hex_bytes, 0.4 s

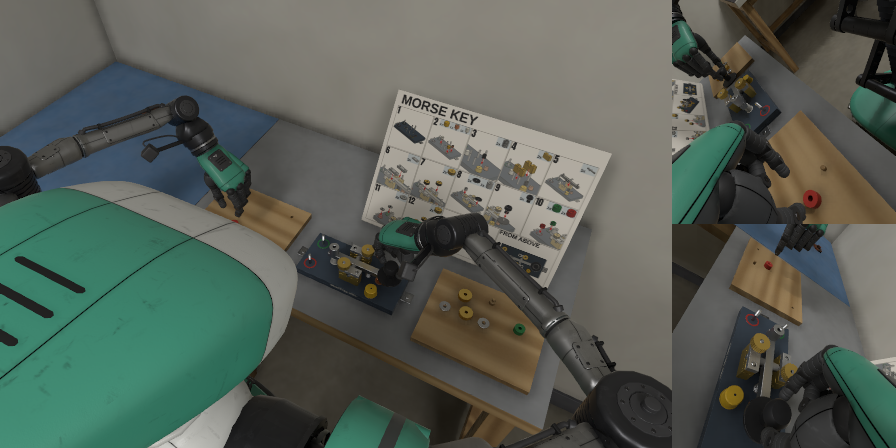R 113 765 536, 0 100 3, -70 -2 71, 18, tips 17 24 124, 14 70 125, 7 45 70, -10 42 62, -21 41 56. L -223 770 692, 0 100 0, -80 0 60, 17, tips 16 -25 125, 15 -69 125, 7 -44 74, -10 -40 66, -21 -39 59. Base. Camera 849, 0 77 64, 100 -1 0

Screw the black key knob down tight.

800800800800800800E9F70E8778028EA79A802800800800800800800800800800800800800800800800D38800800800800800800800800800800800800800800800800800800
